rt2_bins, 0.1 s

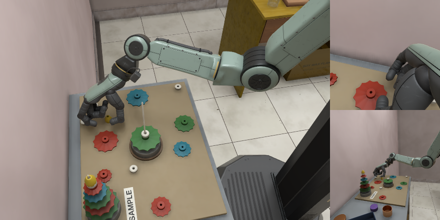R 695 18 55, -4 47 -88, 100 8 0, 21, tips 22 28 128, 23 84 130, 8 52 89, -14 48 79. Camera 519 529 782, -1 -62 -79, -100 2 0

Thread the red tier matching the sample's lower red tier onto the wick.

0 128 133 125 128 128 128 208 128 128 128 128 128 128 128 128 128 128 128 128
